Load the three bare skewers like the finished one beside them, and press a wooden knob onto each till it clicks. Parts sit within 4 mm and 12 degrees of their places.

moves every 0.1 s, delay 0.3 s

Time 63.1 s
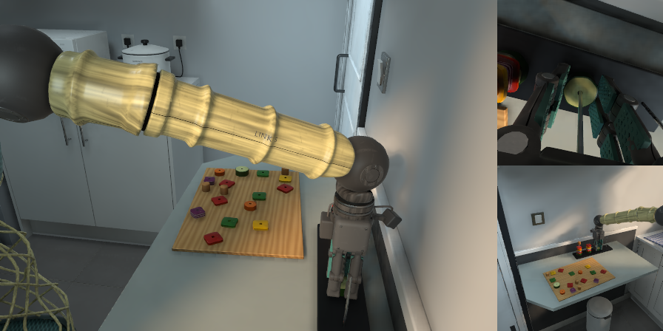C525 R544624384500600500485500401039e431529367

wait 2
R500493501
R500484501
R499470501
R498460501e493484495
R497453502
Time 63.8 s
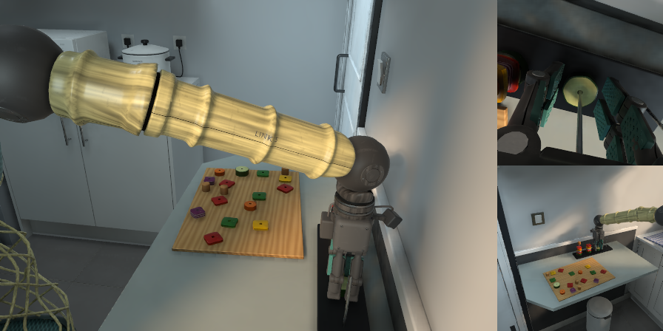C525 R544623384500600500485500401049e431528367

R495454503500499500497
R487459510500497500500
R475470516500495500500
R464482523500491500500e478477478
R458493527500489500500e478483476
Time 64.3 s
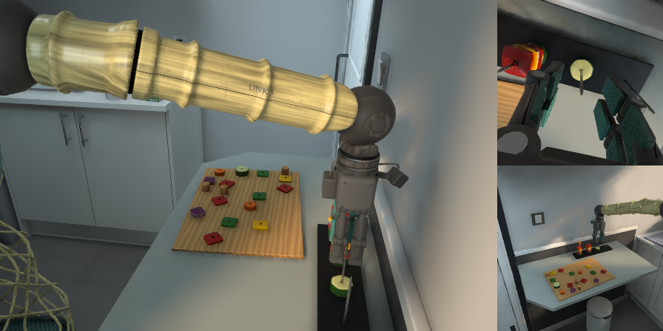C525 R543602385500600500486500401046e427518365

R456503529500487501500
R456510529500487501500
R457515528500487501500
R458518527501487501500e488500484
R458521527501487501500e491503486
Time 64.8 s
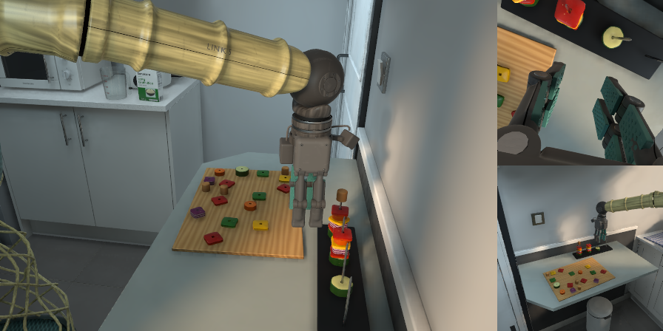C525 R527594395501600500500500400046e416506354

R459524526500487501500e492502489
R461525526500486500500e495503492
R461526526501487500500e497504494
R464526524501488501500e500504497
R469524520500490501500e502505499
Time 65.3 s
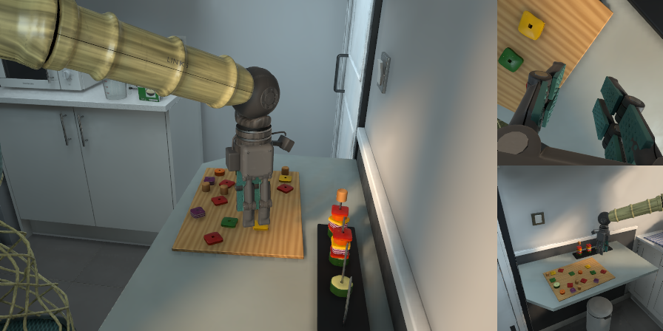C525 R502605411500600500527499404046e409505347

R478519514500494501500
R486511509
R493504505
hold
hold
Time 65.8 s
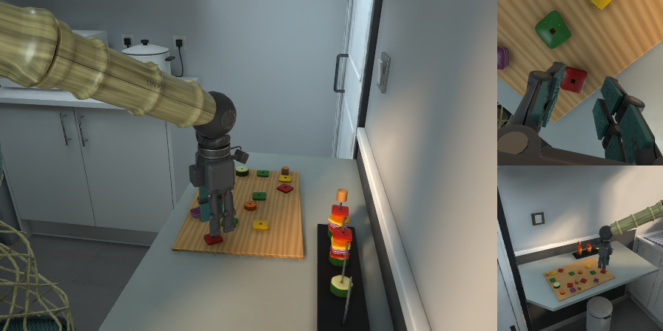C525 R484618422500600500546500411046e409506345

hold
R500504499500499500500
R500508499
R500512500500499500500
R500515501
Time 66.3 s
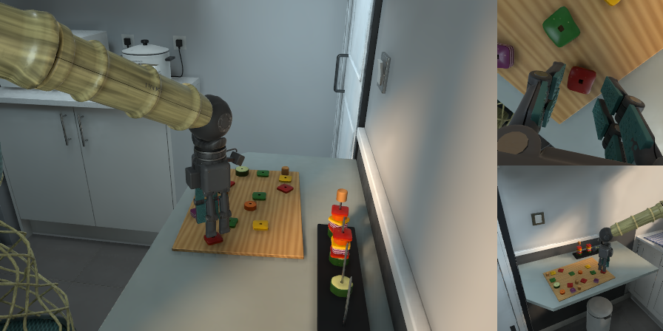C525 R482619423500600500546500411046e409506345

R500514500
R500509500
hold
R499501501
R499500501500500500485
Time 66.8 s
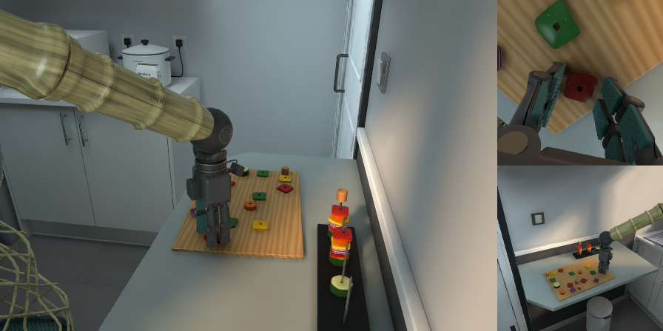C525 R482625423499600500547500412046e412509347

hold
hold
hold
hold
hold
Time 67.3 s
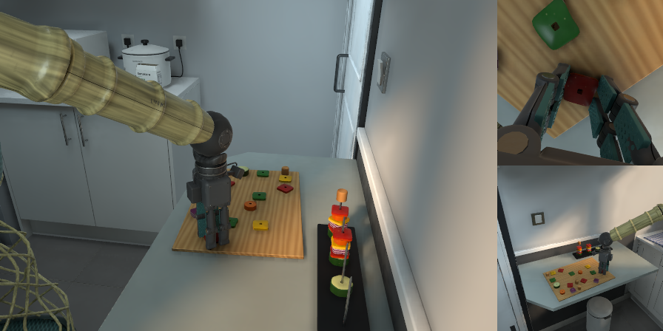C525 R482627423500600500547500412034e412509347

R500493501e498501497
R500485500
R503475498500501500500
R508467496500503500500
R518465490500506500500e493491497
R529468484500509500500e497496499
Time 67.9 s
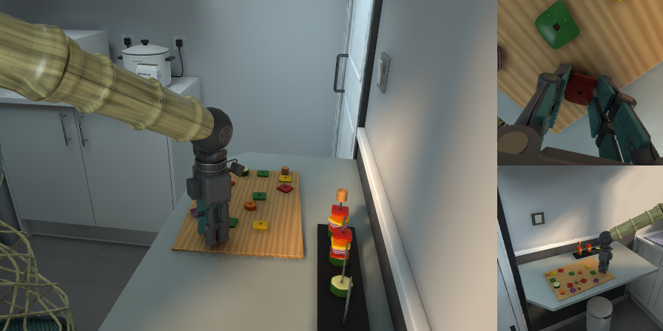C525 R482624423500600500547500412033e411509346

R536475479500511500500e502498504
R540479477499512500500e505498508
R541482476499512500500e508500510
R541485477500512500500e511503511
R543488475500512499500e513504513
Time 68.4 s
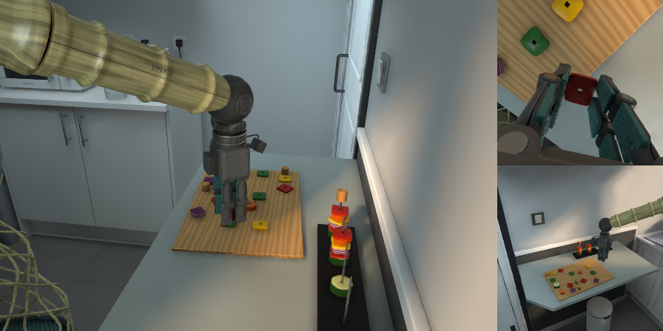C525 R495607416500600501535501406033e408505345

R544490474499512499500e515506516
R543492475499512499500
R543493476499512499500
R544493475500512499500
R543495476500512499500
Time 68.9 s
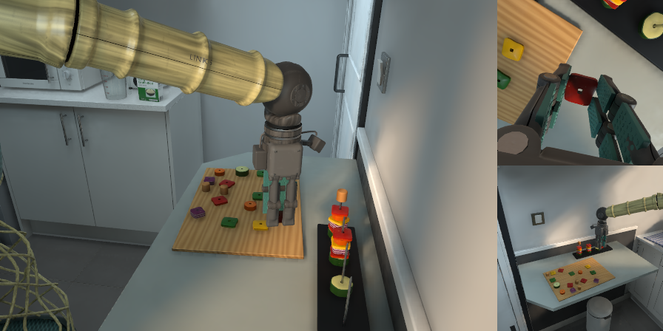C525 R518599402499600500513501401033e415507352

R541497477499511499500e523521525
R536498479499509499500
R526499485499505499500
R516499491
R507499496
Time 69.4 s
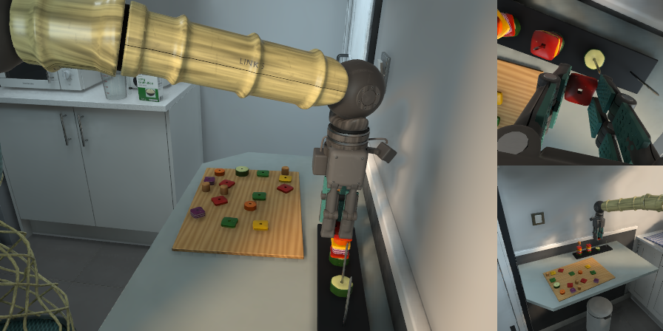C525 R542596388499600501490501401033e426515365

hold
hold
hold
R495500501
R491500502
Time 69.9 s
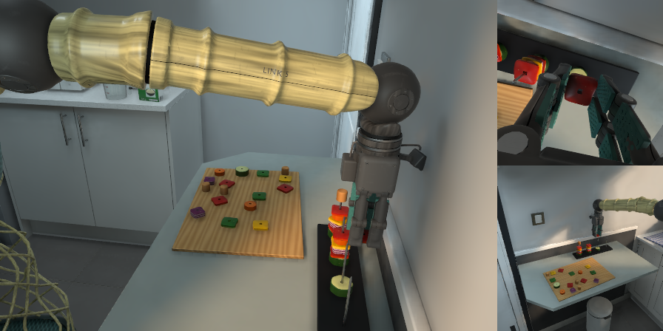C525 R550596383500600500486500401033e431521372

R488500502
R487501502
R491502502
R495504501
R498506501
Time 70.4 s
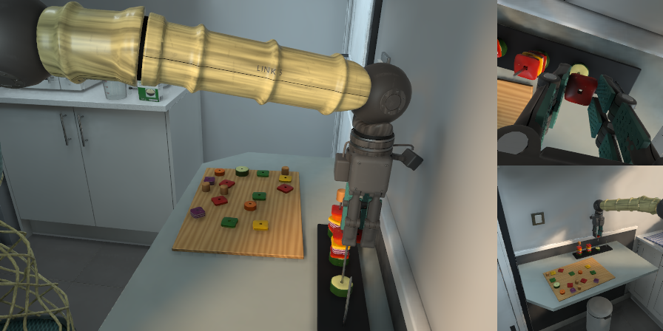C525 R547596384500600500486500401033e429518369

R499507501
R499510500
R499515500
R499525501e503513498
R500534501e505518499
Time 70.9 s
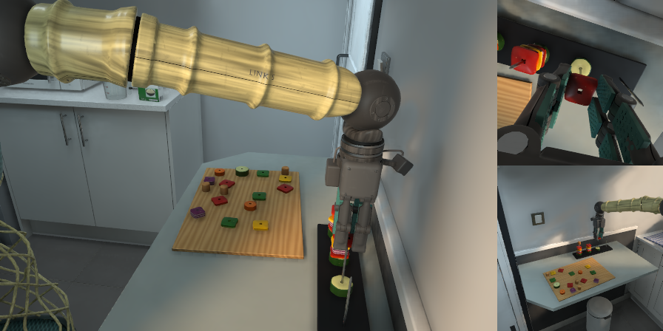C525 R544599384500600500486500401033e428517366

R500534500e505516500
R499528501e504513500
R499520501
R499514501
R500507501
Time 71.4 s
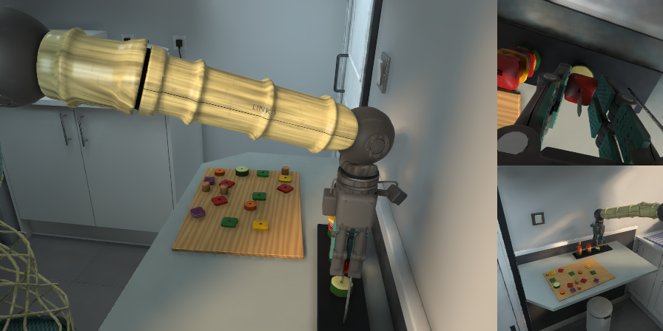C525 R544614384500600500486500401033e430524366

hold
hold
hold
R499499500500501500512
hold
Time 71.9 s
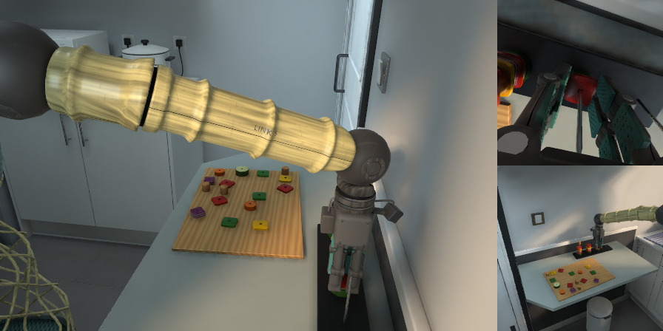C525 R544621384500600500486500401033e431528366

R499499501500500500500
hold
hold
hold
R500493500
R500485500
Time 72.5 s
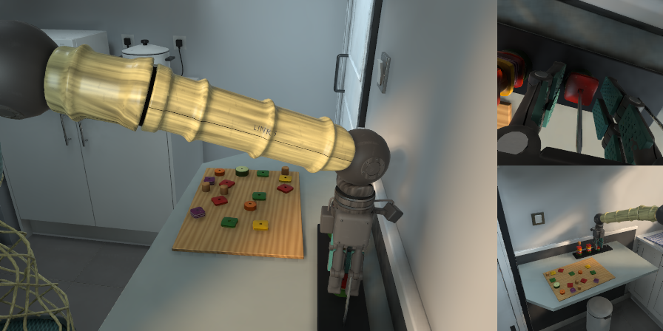C525 R544621384500600500485500401045e431527366

R500471501
R499460502
R496455503e493480497
R493455506500499500493e491479495
R485464513500497500500e488476492
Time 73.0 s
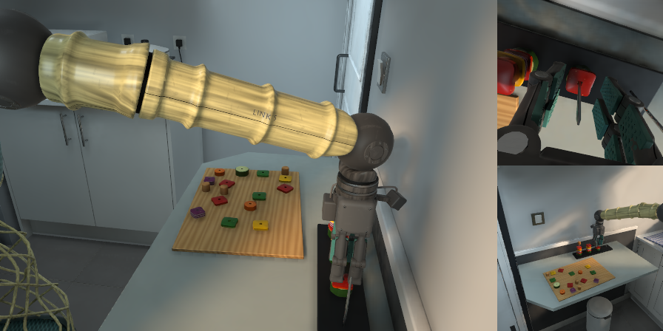C525 R545612384500600500485500401045e430524366

R477476521500495501500e484478488
R469487528500492501500e483480485
R463496533500490500500e482482483
R461504534500489500500e484486485
R461509535500489501500e487490488
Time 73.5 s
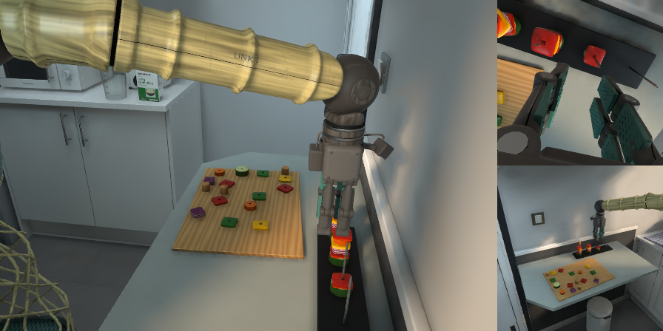C525 R536594391500600500491500400038e423512362

R463512534500489501500e490493491
R463514534500488501500e492494493
R462515534500488501500e493496494
R463515533501489500500
R463517532501489501500
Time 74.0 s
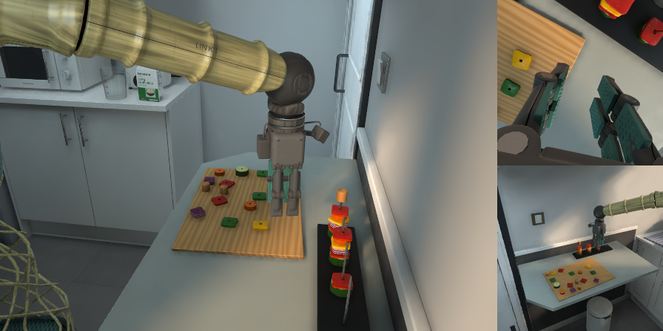C525 R516598409500600499512499401038e415504355

R463517532500489501500e499498500
R464517533500489500500e501500501
R464518532501489500500
R464518532501489501500
R464517532500489501500e506499509
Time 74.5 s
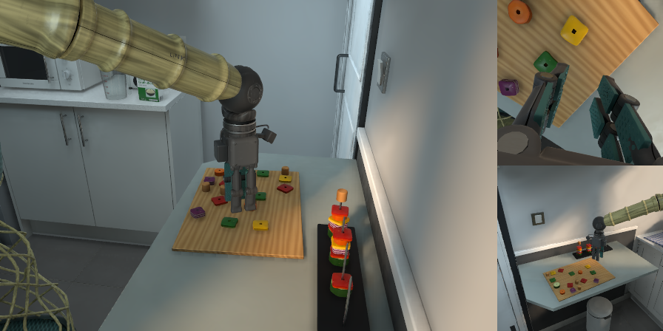C525 R495607427501600499533499406038e413502353

R466516530500490500500e506500509
R470515527501492500500e506500509
R478510519501495501500e505500508
R487506512500498501500e504500506
R493503506
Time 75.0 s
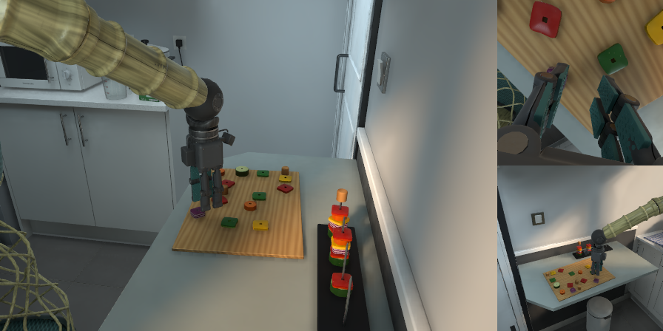C525 R476616444501600500551499414038e415501357

hold
hold
hold
R501503500
R501507500
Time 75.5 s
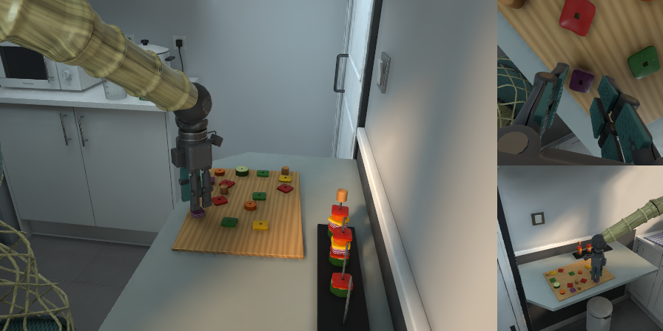C525 R470619448500600500554500416038e417500360

R500512500
R500514500
R500512500
R500509500
hold
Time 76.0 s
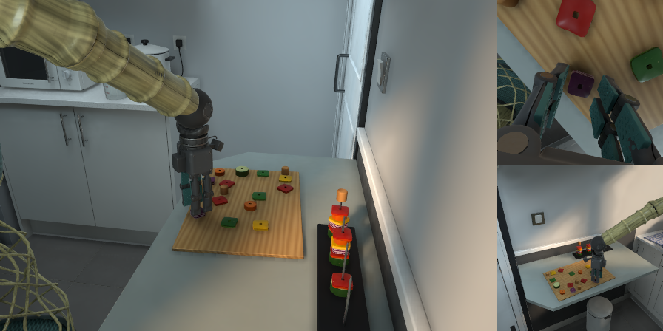C525 R471623448500600500554500416038e418501361

R499501500
R499500501500500500488
hold
hold
R500499500
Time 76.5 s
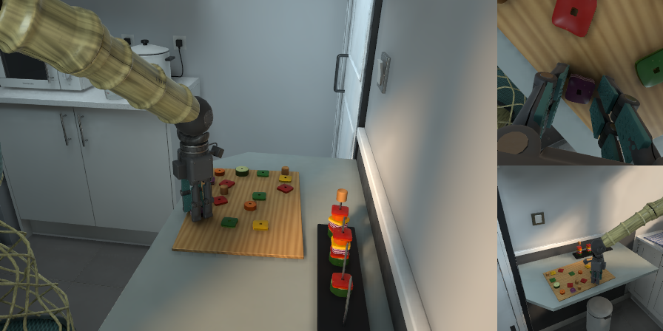C525 R471626448500600500554500416038e419503362

hold
hold
hold
R500493501e498501496
R500486500
R502475498
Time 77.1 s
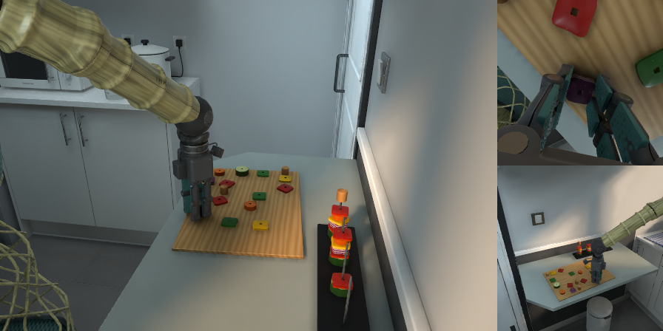C525 R471626448500600500554500416028e419503362

R506466495500502500500
R516465487500505500500e487491488
R526469479500508500500e489496487
R533475473500510500500e492499490
R536481470500511500500e495501492
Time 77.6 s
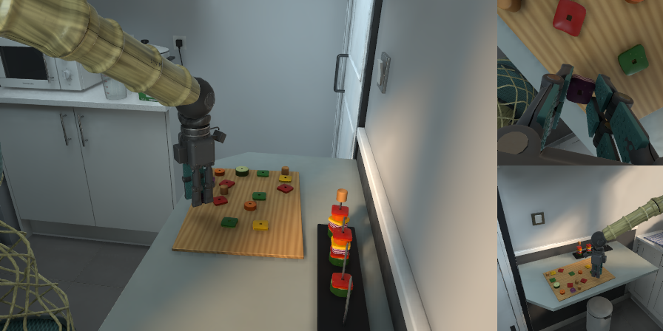C525 R473614446500600500552500415028e415499359

R537485469500511500500e498503495
R538487470499510500500e501504498
R539490469499510500500e503505500
R539492468499511499500e505506501
R539494468499511499500
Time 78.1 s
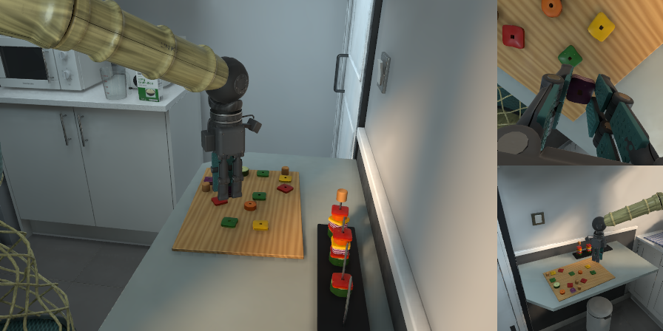C525 R492602430500600501535501406028e411499353

R539493468500511499500
R538494469500510500500
R540495468499510500500e511512509
R540496468499511499500
R540497467499511499500
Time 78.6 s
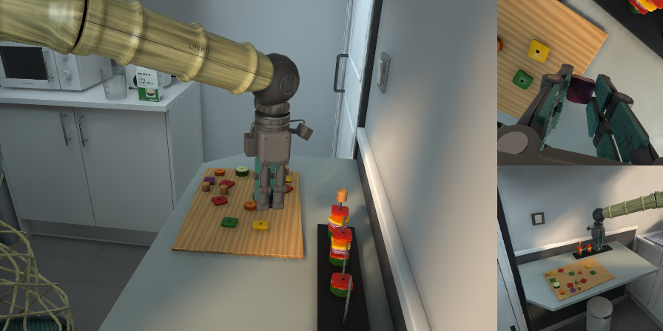C525 R514598413500600501515501401028e415503355

R540497468499511499500
R539497469500510499500
R537498471500509499500e518521518
R533498474499507499500e518522519
R523499481499505499500
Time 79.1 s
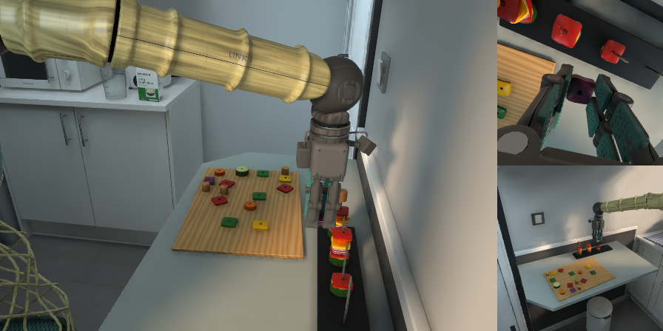C525 R536596395499600500494500400028e422510362

R514499490
R506498496
hold
hold
hold
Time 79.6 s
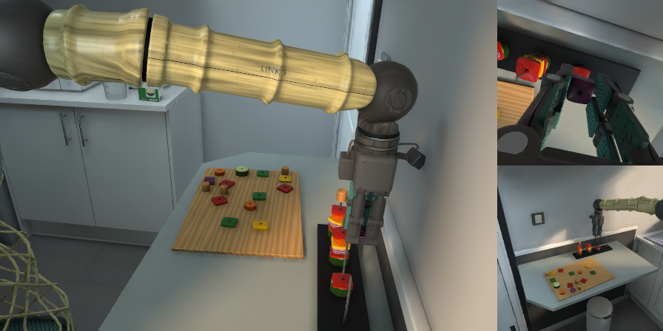C525 R549595384500600501485501401028e431520371

R495500501
R491500502
R489500502
R489501502
R492503501
R495505501
